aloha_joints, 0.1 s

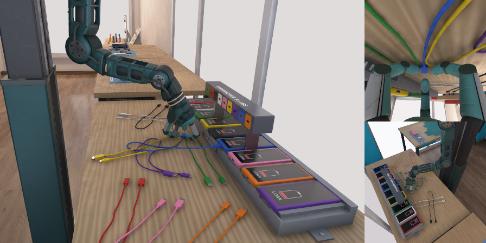R joints 28 -14 96 6 -48 -143, 352 -55 9, 24 42 -87, -54 81 24, 26, tips 0 -22 137, 18 11 137, -18 11 136. Torso joints 825. Base. Camera 61 -925 412, 29 89 -36, 95 -30 4
[0.493, -0.250, 1.676, 0.109, -0.836, -2.492, 0.18, 0.000, -0.022, 0.137, 0.018, 0.011, 0.137, -0.018, 0.011, 0.136, 0.825, 0.000, 0.000, 0.000]

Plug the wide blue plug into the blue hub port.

[0.441, -0.248, 1.678, 0.069, -0.835, -2.422, 0.18, 0.000, -0.023, 0.137, 0.019, 0.011, 0.137, -0.018, 0.011, 0.136, 0.825, 0.000, 0.000, 0.000]
